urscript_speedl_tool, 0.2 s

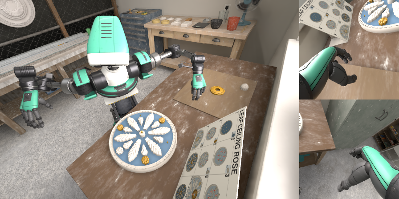R -566 466 437, 1 100 2, 10 2 -99, 96, tips 15 -12 123, 21 106 124, 4 107 126, -12 107 121, -28 104 102. L 222 596 650, -4 100 0, 3 0 100, 46, tips 15 -17 124, 24 -77 126, 6 -77 126, -10 -40 66, -22 -39 60. Base. Camera 1486, -7 68 73, 99 10 0

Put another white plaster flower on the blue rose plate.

speedl(in_tool([0.000, 0.000, 0.000, 0.00, 0.00, 0.00]), a=5) # right
rq_move(0) # right
set_thumb([0.000, 0.000, 0.000]) # right
set_index([0.000, 0.000, 0.000]) # right
set_middle([0.000, 0.000, 0.000]) # right
set_ring([0.000, 0.000, 0.000]) # right
set_little([0.000, 0.000, 0.000]) # right
speedl(in_tool([-0.105, 0.214, -0.004, -0.01, -0.03, 0.29]), a=5) # left
rq_move(134) # left
set_thumb([0.000, 0.000, 0.000]) # left
set_index([0.000, 0.000, 0.000]) # left
set_middle([0.000, 0.000, 0.000]) # left
set_ring([0.000, 0.000, 0.000]) # left
set_little([0.000, 0.000, 0.000]) # left
set_base([0.000, 0.000, 0.00])
